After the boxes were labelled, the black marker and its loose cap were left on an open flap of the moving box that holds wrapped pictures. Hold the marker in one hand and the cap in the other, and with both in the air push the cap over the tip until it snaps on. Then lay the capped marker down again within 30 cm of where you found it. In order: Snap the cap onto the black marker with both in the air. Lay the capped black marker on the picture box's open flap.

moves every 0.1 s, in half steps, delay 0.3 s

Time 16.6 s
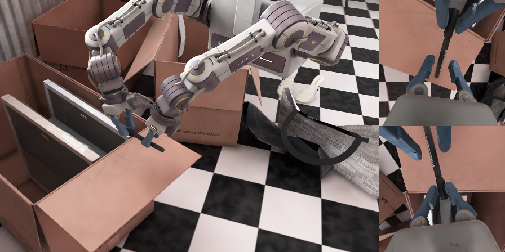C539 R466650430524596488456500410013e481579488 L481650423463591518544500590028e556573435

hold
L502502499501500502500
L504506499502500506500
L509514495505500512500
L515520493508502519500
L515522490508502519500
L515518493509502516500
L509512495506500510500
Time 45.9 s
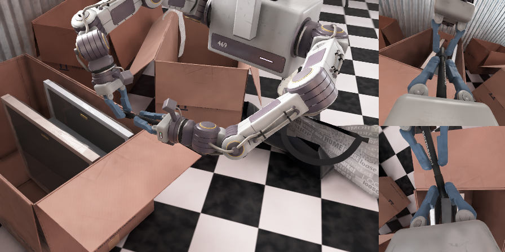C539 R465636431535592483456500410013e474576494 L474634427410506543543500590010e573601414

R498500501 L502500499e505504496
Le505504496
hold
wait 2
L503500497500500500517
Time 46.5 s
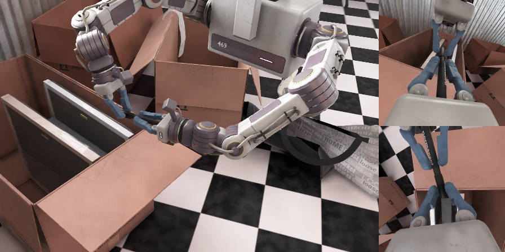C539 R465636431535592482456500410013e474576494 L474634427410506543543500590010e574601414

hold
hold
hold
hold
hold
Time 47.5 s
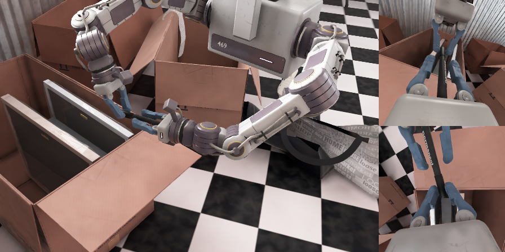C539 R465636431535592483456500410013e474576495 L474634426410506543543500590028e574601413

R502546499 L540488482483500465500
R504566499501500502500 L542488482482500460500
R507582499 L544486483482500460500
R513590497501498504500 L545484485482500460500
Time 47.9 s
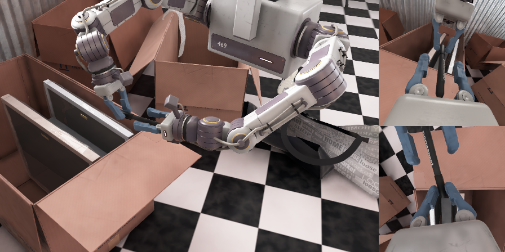C539 R465637431535592483456500410013e474577494 L477634425411517542543500590052e577594413

R519594494501498504500 L546482486480502459500
R519592494501498504500 L545482488480502459500
R517584496501500504500 L545480488480500459500
R511570498 L543480489480500459500
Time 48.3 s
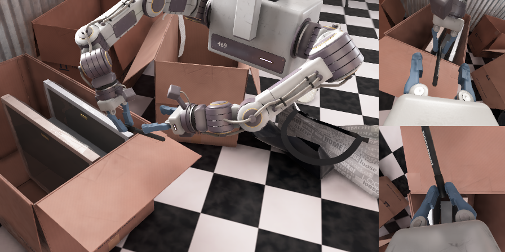C539 R466649431535592483456500410013e475581491 L485632422417540539543500590072e581579415

R504550499 L543478489480500459500
R500532500 L543480489482500460500
R500520500 L541478489483500462500
L535482491484500466500
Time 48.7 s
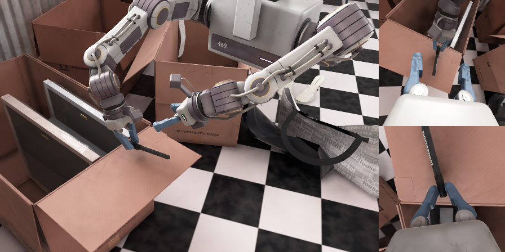C539 R469662430533593484457500410013e478588487 L491629420427558535543500590072e583567421

L526486493488500474500
R500502500 L516492494491500484500
hold
L502498499
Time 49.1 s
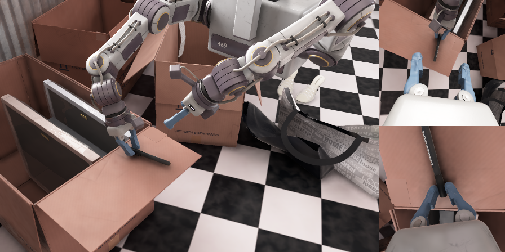C539 R469668430533593484457500410013e478590486 L498626418441576528543500590072e583558428

hold
hold
hold
R500502500500500500511
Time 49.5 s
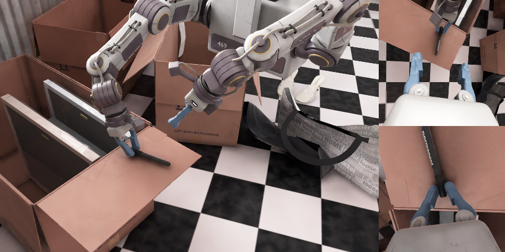C539 R469668430532593484457500410013e478590486 L501624418449582524543500590072e582556431

hold
hold
hold
hold
hold
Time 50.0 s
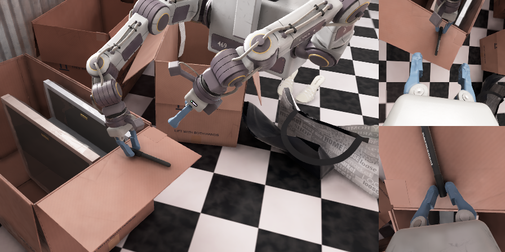C539 R469668430532593484457500410017e478590486 L501624418449582524543500590072e582556431

R500498500
R500488500
R498470501500500500540
R495440507500500500540
R492412512500500500540
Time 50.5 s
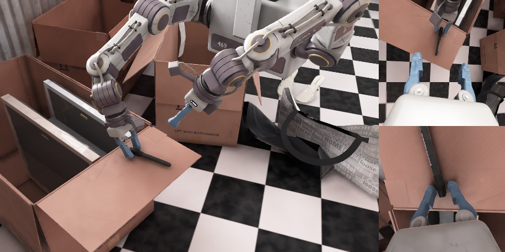C539 R469668430532593484457500410024e478591486 L501624418449582524543500590072e582556431

R487396522500498500540
R485392529500498500540
R487410527502500499533
R490436522502500499500
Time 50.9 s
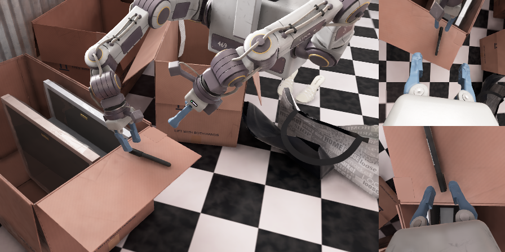C539 R468661431532593484457500410031e479585488 L501624418449582524543500590072e582556431

R495464512
hold
R498494501
hold
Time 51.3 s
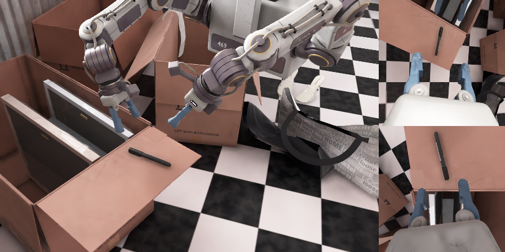C539 R466646435532593484457499410061e479574492 L501624418449582524543500590072e582556431

hold
hold
hold
hold
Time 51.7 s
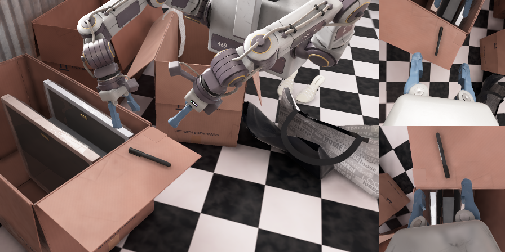C539 R466643436533593485457500410072e478574493 L501624418449582524543500590072e582556431

hold
hold
hold
hold
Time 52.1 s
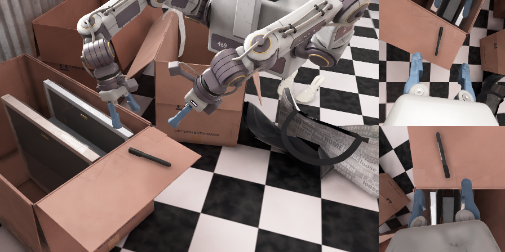C539 R466643436533593485457500410072e478574493 L501624418449582524543500590072e582556431

hold
hold
hold
hold
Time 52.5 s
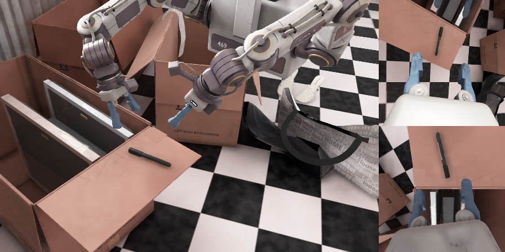C539 R466643436533593485457500410072e478574493 L501624418449582524543500590072e582556431

done
